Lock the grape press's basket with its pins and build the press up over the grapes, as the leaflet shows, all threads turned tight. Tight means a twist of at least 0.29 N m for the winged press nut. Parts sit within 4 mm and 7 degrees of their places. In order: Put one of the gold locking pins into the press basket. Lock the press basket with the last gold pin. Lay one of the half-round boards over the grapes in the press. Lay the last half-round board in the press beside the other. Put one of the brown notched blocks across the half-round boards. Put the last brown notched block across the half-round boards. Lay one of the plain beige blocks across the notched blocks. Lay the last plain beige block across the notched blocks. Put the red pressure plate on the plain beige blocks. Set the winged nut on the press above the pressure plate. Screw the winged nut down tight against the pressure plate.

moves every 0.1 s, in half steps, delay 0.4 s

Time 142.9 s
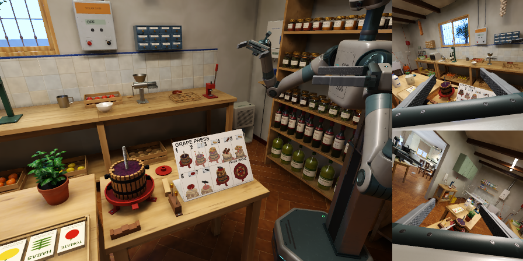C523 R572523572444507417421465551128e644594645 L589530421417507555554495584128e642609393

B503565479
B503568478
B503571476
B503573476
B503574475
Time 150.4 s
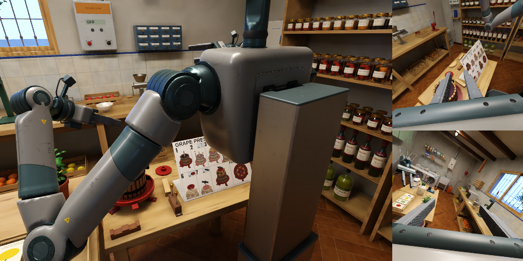C523 R493523534402507482481465592128e595594533 L427574435545553572586498448035e419607340

L555590530481540522500e450464532
L555592528482540525500e457476548
L555592528484540525500e460484563
L553592530486540526500e464490572
L551592529488540526500e474500582
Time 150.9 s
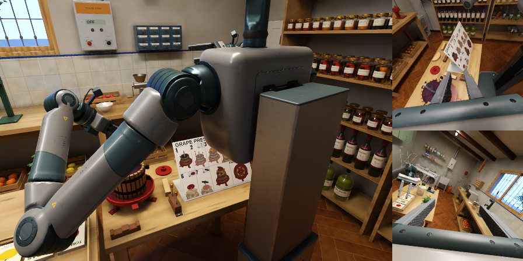C523 R493523534402507482481465592128e595594533 L436591441554567551570499428035e412602344

L550592531488540526500e479504588
L551594529490540528500e488512594
L550594531492540529500e487506596
L550594531492540529500e487502596
L547592531494538529500e493502597
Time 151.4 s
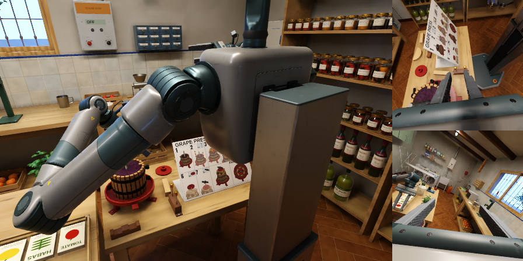C523 R493523534402507482481465592128e595594533 L447610447552581527546499411035e404598356

L545592530495538532500e499504598
L545592530497536532500e507510598
L543590530499536534500e511508601
L541588529500534537500e517508600
L537586528502532537500
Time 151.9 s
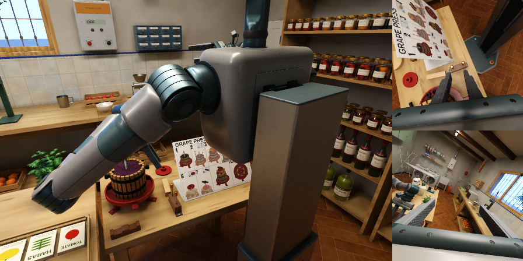C523 R493523534402507482481465592128e595594533 L458632454539592506517499401035e401600375

L533582526503528533500
L526574522502524527500
L517550514502516517500
hold
hold
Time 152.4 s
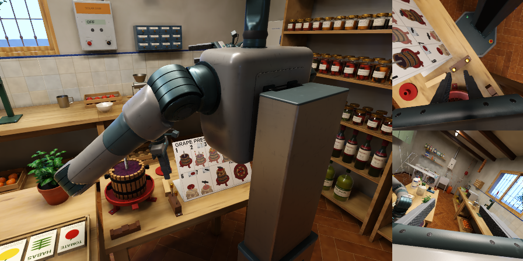C523 R493523534402507482481465592128e595594534 L465649460518598499495500400035e404602395

hold
hold
hold
hold
hold
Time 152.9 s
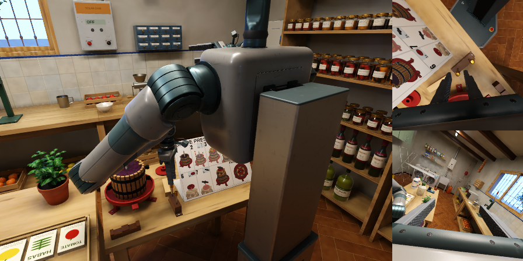C523 R493523534402507482481465592128e595594533 L469659463505600499484499401035e409606402

L501498496
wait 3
L496510499502498502500
L494524501
L494532501
L496532501
L498528498
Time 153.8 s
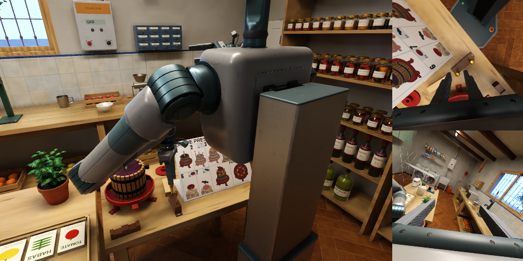C523 R493523534402507482481465592128e595594533 L469659463506600499484500401035e409606402

L500522498
L500514498
hold
hold
hold
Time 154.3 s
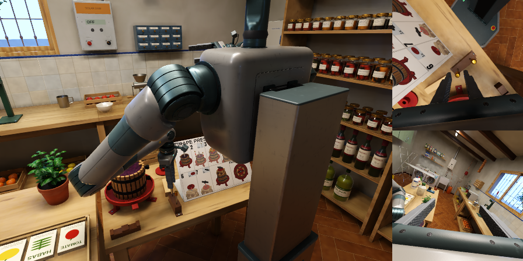C523 R493523534402507482481465592128e595594533 L468665463505600499485500401035e410607400

L500498498500500500465
hold
hold
hold
L500494498
L500470498
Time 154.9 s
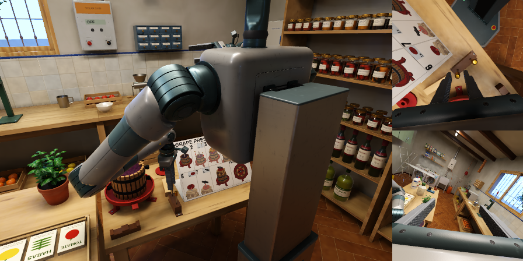C523 R493523534402507482481465592128e595594533 L468666463505600499485500401035e410607400

L498438498e478470524
L490404498500498500500e457442536
L478380495500494498500e439410544
L456372495500488498500e420386530
L436374492499482496500e414376508
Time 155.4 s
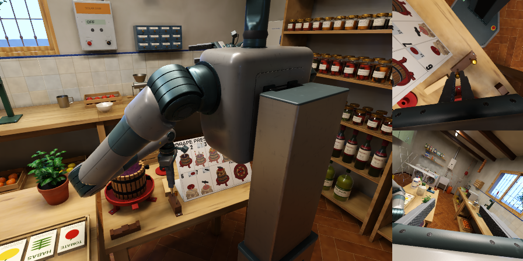C523 R493523534402507482481465592128e595594533 L468664463505600499485500401014e410607400

L418380490499476496500e423386479
L406386490499474494500
L398392490499472496500
L391400491499472496500
L385408493500470498500
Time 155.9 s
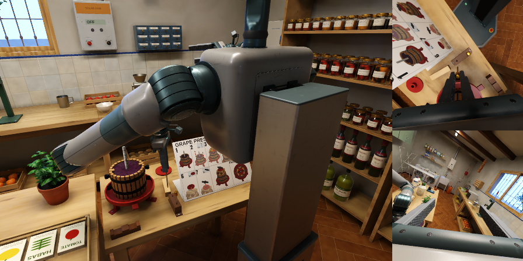C523 R493523534402507482481465592128e595594533 L461641463506600500492501400014e398590406

L376420498500470500500
L367436500500468502500
L362452503499468504500
L357474508499468504500
L358492512499468506500
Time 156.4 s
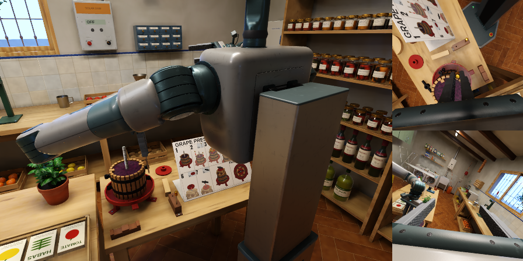C523 R493523534402507482481465592128e595594533 L442622462509600501509500400014e386572395

L376516514499472506500
L403528514501478506500
L441528510501486506500
hold
hold
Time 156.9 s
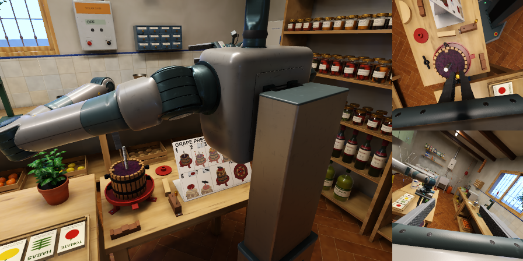C523 R493523534402507482481465592128e595594533 L414613463507600502531500405014e382562383

L500500498
hold
hold
L489500496
L475502491498500502500
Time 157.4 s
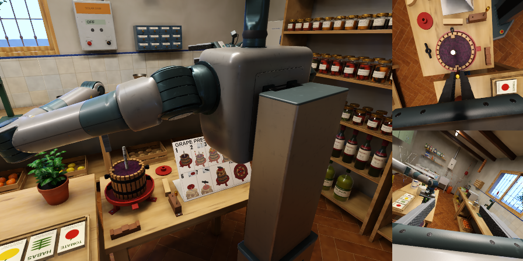C523 R493523534402507482481465592128e595594533 L400617465504600503541501409014e382562381

L464506486
L462512486497502503500
L470518487
L481524492
L493524494
L498524498
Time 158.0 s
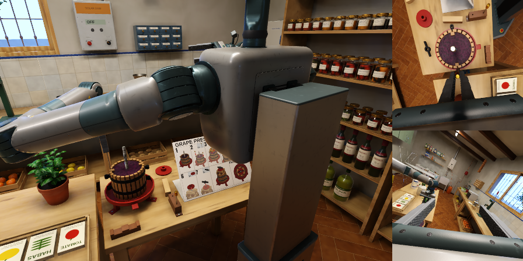C523 R493523534402507482481465592128e595594533 L397618464504600502541500409014e382562380

L500520498
L502518498
L502516498
L502516500
L502512500
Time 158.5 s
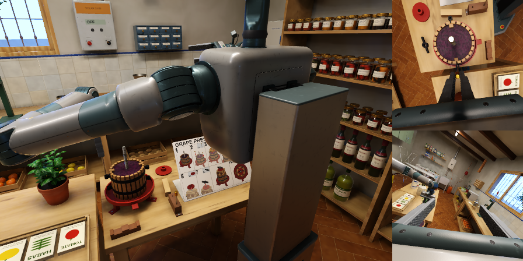C523 R493523534402507482481465592128e595594533 L393623463502600501540500408014e382562378

hold
hold
hold
hold
hold
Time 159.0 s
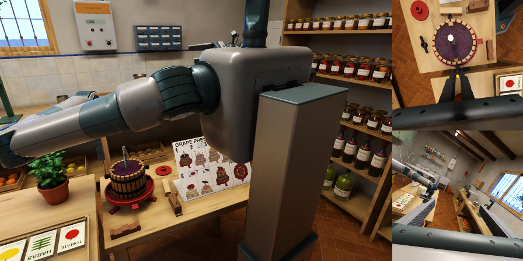C523 R493523534402507482481465592128e595594533 L393627463502600501540500408014e382564378

L502520498
L502544498
L502568498
L500576498
L500576498
L500570498
L500554498
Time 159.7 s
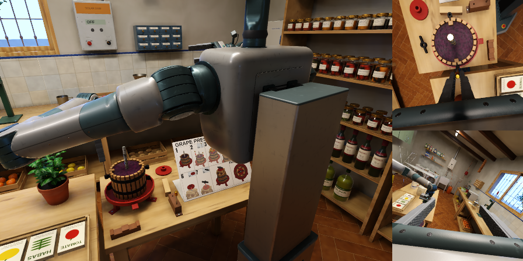C523 R493523534402507482481465592128e595594533 L393628463502600501540500408014e383565378

L502536498
L502520498
L502510498500500500510
hold
hold
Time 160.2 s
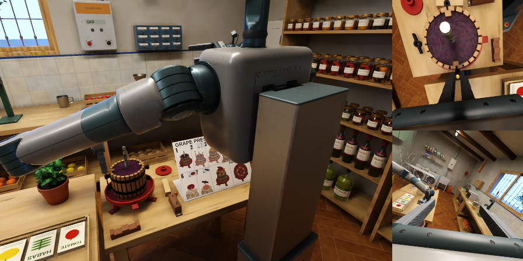C523 R493523534402507482481465592128e595594533 L393645463503600501540500408014e385571378

hold
R501502494500500498460 L502494498
R496524479500502492460 L503472497
R488552461498504481460 L504448489
R481584438496504471460 L515440460502498498500
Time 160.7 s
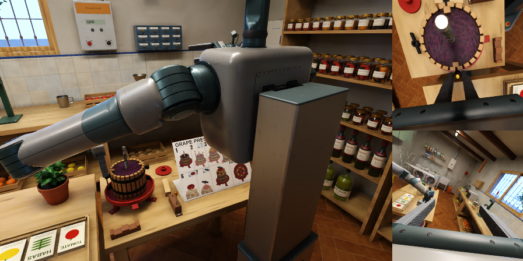C523 R493523534402507482481465592128e595594533 L393648463503600501540500408024e385572378

R475604425496504462460 L528454426503498497500
R474616414495504456460e491500502 L540488400504498493500
R474620411496504454500e476498505 L546522391504498493530
R476622413496504454473 L547554396504498491500
R475624415498502454500 L549572404502498490500
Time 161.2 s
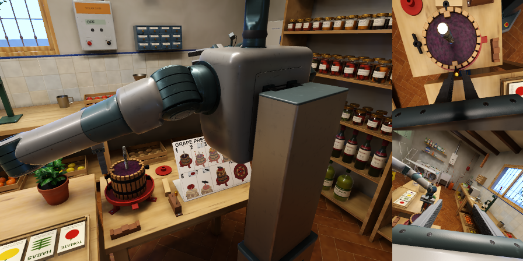C523 R491530529403515483479468592088e596594533 L393642462503600501540500408024e384570376

R477624417498502454500 L550584413502498490500
R479624416496500454500 L550588419502500492500
R484622415496500454500 L551592423504500493500
R486622415496500454500 L549596425504500493500
R488622414497498456500 L548598429504500493500
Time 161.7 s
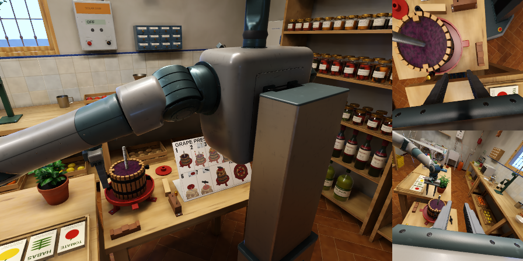C523 R486552513410540485474477594035e592595533 L401645443507600504542501409054e386565356

R490622416499498457500e428512482 L545598434503500495500e516514475
R492622416501498457500e435506488 L538590447503500495500
R493622419501498459500e440494493 L529574459
R493622419503498460500e439488497 L520548476
R495622421504498462500e436480501
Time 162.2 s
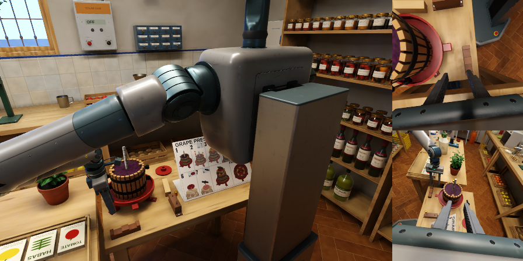C523 R481577496427566484470489595035e579597532 L410663427512599506542500409054e389566344

R495622421508498463500e428488491 L505506495
R496622423510498465500e423486487
R496622425512498466500e418500472 L502498498
R498622426513498466500e415498469
R497624428513498466500e414502461
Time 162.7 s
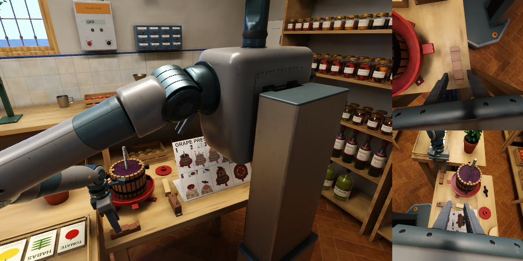C523 R477605478451586484467499594035e566596530 L416680418515599508542500409054e391569342

R497624430513498468500e419512450
R496624434511498470500
R497622438510498472500
R499610449509498477500
R500592461508498483500
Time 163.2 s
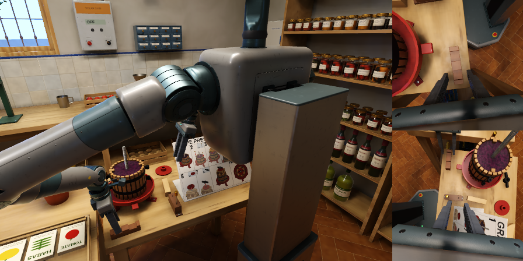C523 R476631463474596491466500594035e549595525 L416680418515599507542500409054e391569342

R501560478
hold
hold
hold
hold
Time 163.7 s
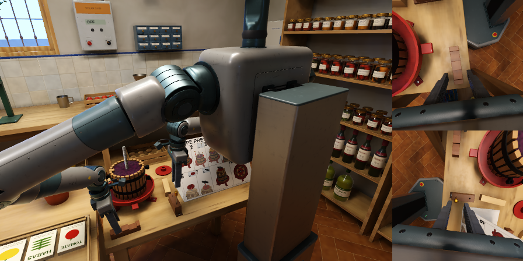C523 R474655451494600497464500593035e537602513 L416680417515599507542500409054e391569342

hold
hold
R504496499
hold
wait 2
R502510500
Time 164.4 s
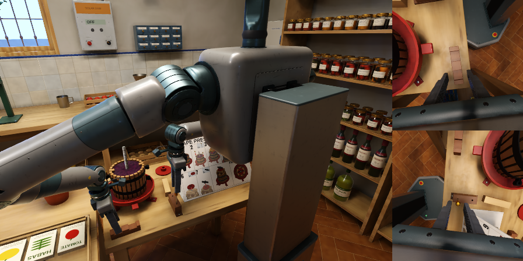C523 R474659450495600498464500593035e537603511 L416680418515599507542500409054e391569342

R502522502500502500500
R502530500
R502530500
R502526498
R502520500
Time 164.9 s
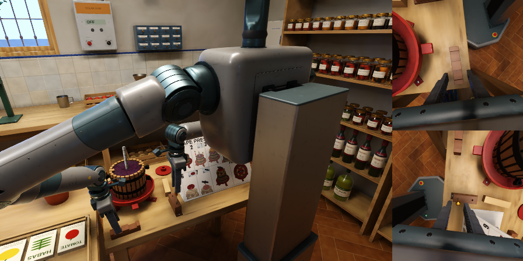C523 R474659450495600498464500593035e537603511 L416680418515599507542500409054e391569342

R502512500
hold
hold
hold
R504498499500500500465
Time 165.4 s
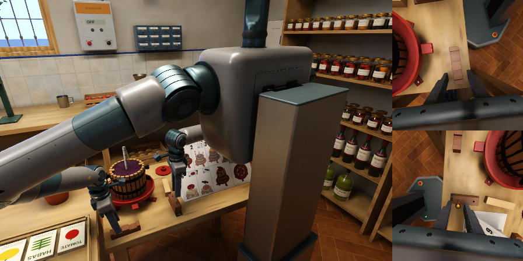C523 R474665450495600498465500594035e538605510 L416680418515599507542500409054e391569342

hold
hold
hold
R502494500
R502472500
R500444500
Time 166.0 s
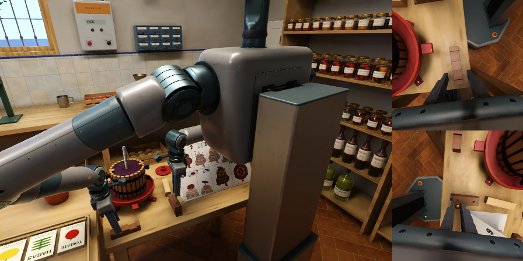C523 R474666450495600498465500594016e539605510 L416680418515599507542500409054e391569342

R495412505e464452525
R485390511e447422538
R466382523500498500500e432386551
R449386536e433382547
R433394547
R425402553500498500500
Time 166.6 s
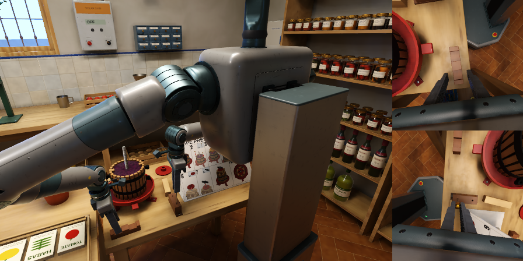C523 R474659450495600498465500594014e537603511 L416680418515599507542500409054e391569342

R418406558500496500500
R413410561
R408416564500496500500
R406422564
R402432567
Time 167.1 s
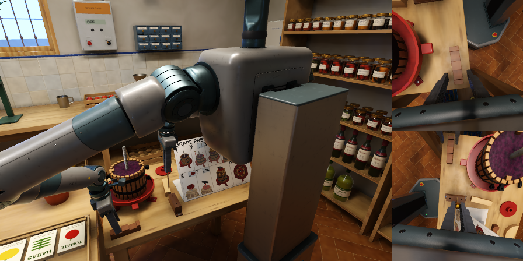C523 R463637457495600498464500593014e525582520 L416680418515599507542500409054e391569342

R402444565502498502500
R409466560501496504500
R424488547
R450500532
hold
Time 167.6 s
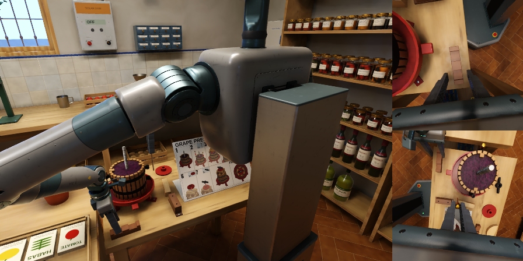C523 R447622469497600497462501592014e516567520 L416680418515599507542500409054e391569342

hold
R502500500500500502500
hold
hold
R515500505
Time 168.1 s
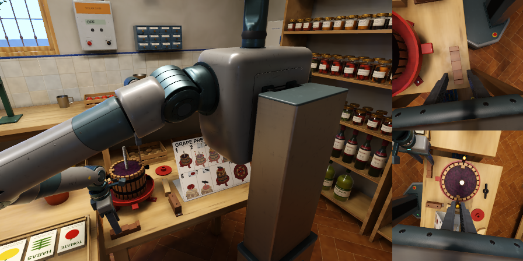C523 R430617480496600498460500592014e510560517 L416680418515599507542500409054e391569342

R528502510502500500500
R540506515
R542512513502500500500
R534518512
R525524507
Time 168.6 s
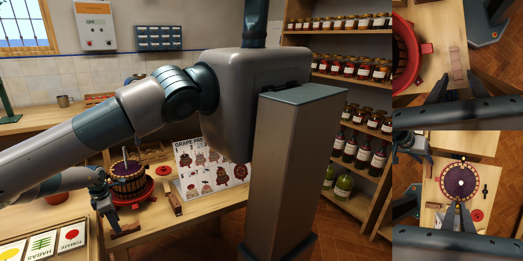C523 R430617480495600497460500592014e510560518 L416680418515599507542500409054e391569342

R514526503
R508524502e505522495
R504520499
R504518499
R504518499
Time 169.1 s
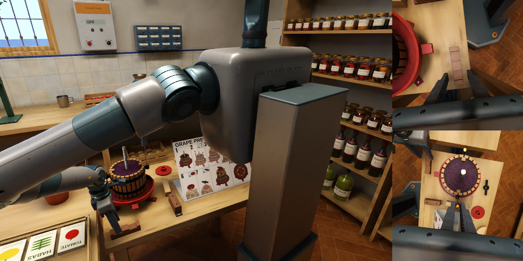C523 R437620483494600499460499592014e516563522 L416680418515599507542500409054e391569342

R504518501
hold
hold
R502500498
hold
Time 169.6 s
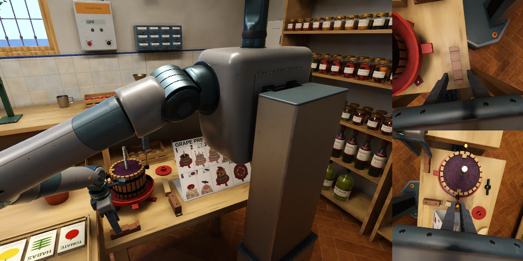C523 R437625483495600499460499592014e517566522 L416680418515599507542500409054e391569342

hold
hold
R502520498
R502544498
R504568499
R504576499
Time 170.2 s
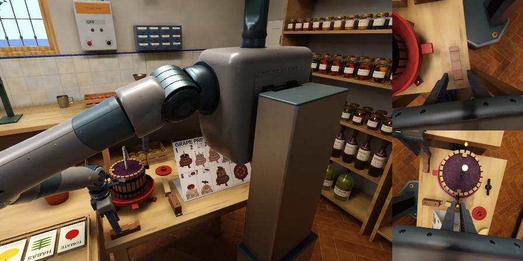C523 R437627483495600499460499592014e517567521 L416680418515599507542500409054e391569342

R504576501502500502500
R504570501
R502554498
R504536499
R502520498
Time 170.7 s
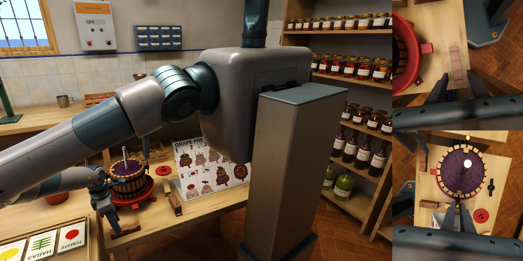C523 R437638483495600499460499592014e518572520 L416680418515599507542500409054e391569342

R502510500500500500510
hold
hold
hold
R504492499
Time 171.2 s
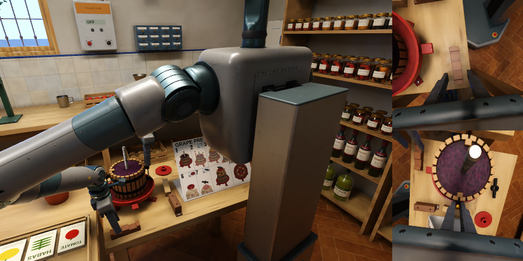C523 R437647483494600499460498592014e519577518 L416680418515599507542500409054e391569342

R506468501
R512444513
R523436544500500502500
R538446580497502503500
R552470608497502505500
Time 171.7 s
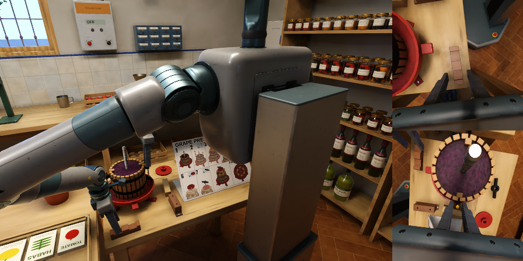C523 R437647483494600499460499592024e519578518 L416680418515599507542500409054e391569342

R560490621496502507500
R566510621496502507500
R571520618496502507500
R579528609496502507500
R589532601496502507540e616522541
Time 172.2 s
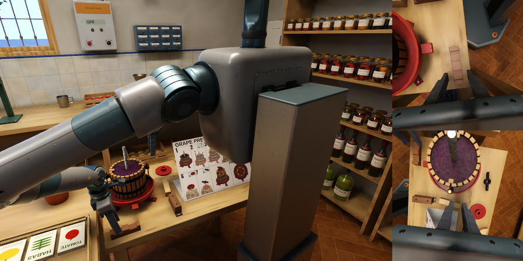C523 R442638493493600498461499592024e526572526 L416680417515599508542500409054e391569342

R597534591496500509540
R605538582496500509540
R610538577496500509525
R614542570496502507500
R615542566496502507500
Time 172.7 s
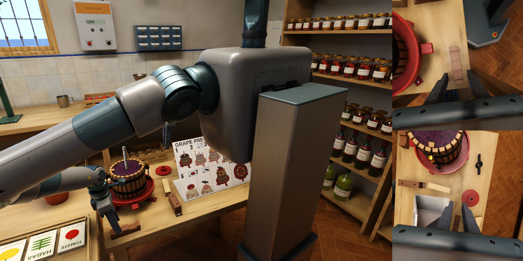C523 R458643518487599495462499593041e548574538 L416680418515599507542500409054e391569342

R616542562496500509500
R617542562496500509500
R617544562496500509500
R618544560496502509500
R618544558496502509500
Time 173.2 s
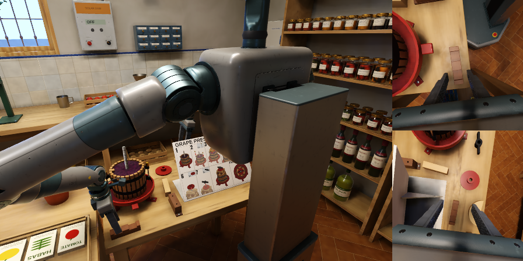C523 R478650532481598493462499593081e576578543 L416680418515599507542500409054e391569342

R621544557496502507500
R622546553496502507500
R622546549496502507500
R622550543496504509500
R621552538498504510500
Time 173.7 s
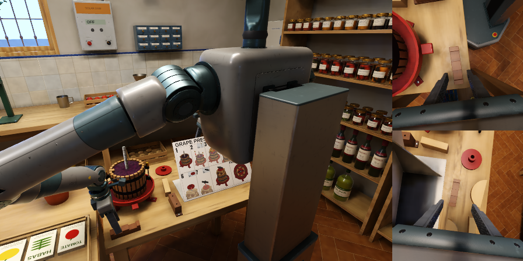C523 R501659545475596490463500593081e602579541 L416680418515599507542500409054e391569342

R617556536498504510500
R600558528498504508500
R579554521
R548538513
hold
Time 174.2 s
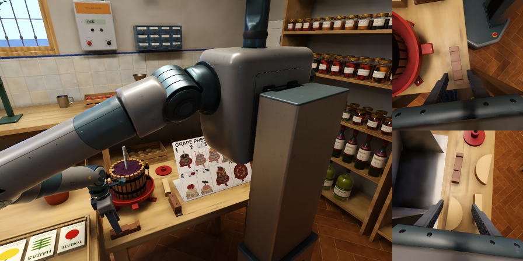C523 R526670554469594488464500593081e623578536 L416680418515599507542500409054e391569342

R508504502
hold
hold
hold
R500516502
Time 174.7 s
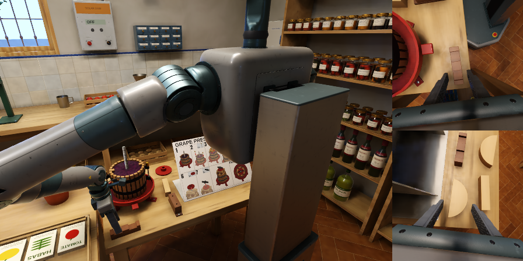C523 R541679559465593487466500594081e632578531 L416680418515599507542500409054e391569342

R497532503500498500500e479514504
R497540503
R498538502
R500530500
R500524498
R502514498
